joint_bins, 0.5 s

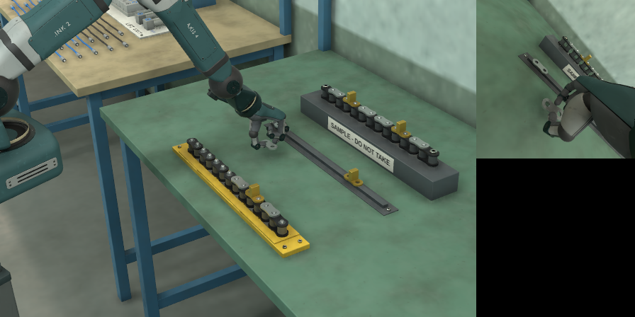R joints 18 52 98 -8 -3, 646 -177 26, -1 -3 -100, 96 -27 0, 10, tips 18 29 107, 18 64 108, 6 44 65. Torso joints 743. Base. Camera -559 -1305 950, 60 62 -50, 70 -72 -5

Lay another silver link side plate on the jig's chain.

144 81 204 98 108 0 128 128 128 128 128 128 128 128 128 128 128 128 128
